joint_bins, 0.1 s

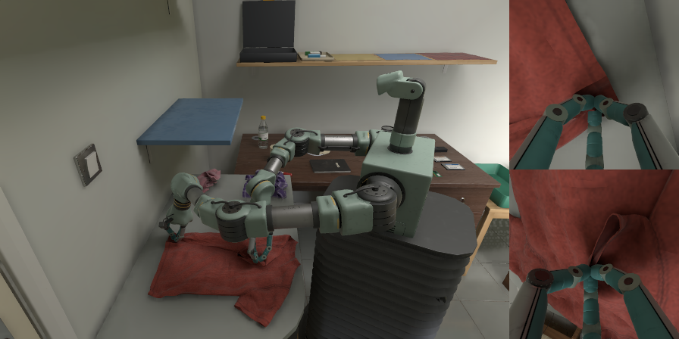R joints 92 -18 -104 77 -95 65 -16, 361 277 808, -14 35 -93, -3 -94 -34, 0, tips 0 -13 144, 4 0 147, -5 -2 146. L joints 82 33 -85 59 -137 93 32, 685 324 801, 25 12 -96, 82 51 27, 1, tips 0 7 147, 6 -3 148, -10 -5 149. Torso joints 265. Base. Camera 2 904 1543, 44 -76 -48, -87 -50 -2

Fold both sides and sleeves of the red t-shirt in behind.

128 128 128 128 128 128 128 49 128 128 128 128 128 128 128 128 128 129 128 128 128 128 129 127 65 128 128 128 128 128 128 128 128 128 128 128 128 128
